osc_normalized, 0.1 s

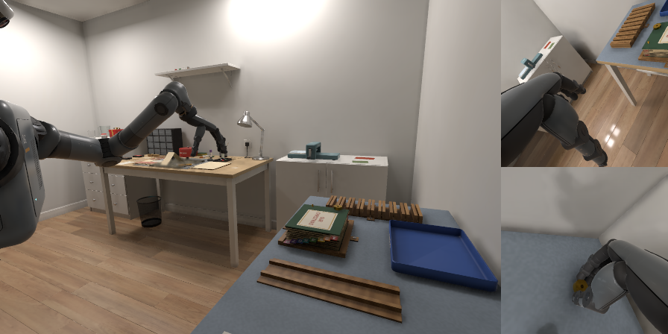R 52 -891 18, 0 1 -100, -30 -95 -1, 18, tips 17 25 124, 25 59 125, 6 58 125, -13 41 59. L 598 154 233, 0 0 -100, -100 0 0, 96, tips 17 13 122, 29 -106 123, 6 -107 125, -18 -107 121. Base. Camera 198 -681 348, 56 81 -19, 82 -57 -3

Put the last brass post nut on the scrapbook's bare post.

[0.006, 0.012, 0.055, 0.000, 0.000, 0.000, 0.94, 0.000, 0.000, 0.000, 0.000, 0.000, 0.000, 0.000, 0.000, 0.000, 0.000, 0.000, 0.000, 0.000, 0.000, 0.000, 0.000, 0.000, 0.000, -1.00, 0.000, 0.000, 0.000, 0.000, 0.000, 0.000, 0.000, 0.000, 0.000, 0.000, 0.000, 0.000, 0.000, 0.000, 0.000]
